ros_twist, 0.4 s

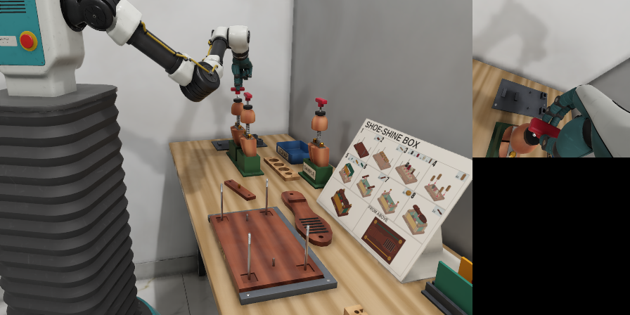R 535 -455 302, -1 0 -100, 100 7 -1, 15, tips 14 31 124, 24 60 125, 7 62 125, -10 40 60, -21 40 55. Base. Camera -978 -707 536, 93 16 -33, 17 -99 -1

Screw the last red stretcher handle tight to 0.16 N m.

twist: {linear: {x: 0.002, y: 0.000, z: 0.001}, angular: {x: 0.00, y: -0.01, z: -2.00}}
gripper: {position: 0.000}
thumb: {thumb_x: 0.000, thumb_y: 0.000, thumb_z: 0.000}
index: {index_x: 0.000, index_y: 0.000, index_z: 0.000}
middle: {middle_x: 0.000, middle_y: 0.000, middle_z: 0.000}
ring: {ring_x: 0.000, ring_y: 0.002, ring_z: -0.004}
little: {little_x: -0.001, little_y: 0.003, little_z: -0.003}
cmd_vel: {linear: {x: 0.000, y: 0.000}, angular: {z: 0.000}}
